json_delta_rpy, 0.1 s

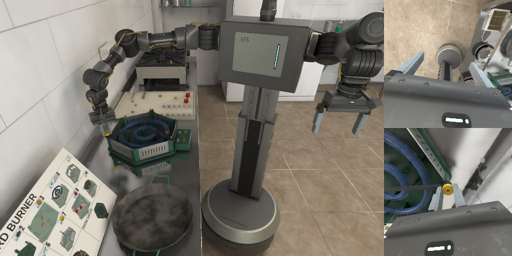R 470 -631 124, 0 0 -100, 89 -46 0, 25. L 418 323 383, 0 0 -100, 38 -93 0, 110. Base. Camera 1159 204 790, -75 -38 -54, -45 89 -1

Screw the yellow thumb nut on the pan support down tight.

{"right": {"position": {"x": 0.5, "y": -0.1, "z": -0.2}, "rotation": {"roll": 0.0, "pitch": 0.0, "yaw": -9.2}, "grip": 0.00}}
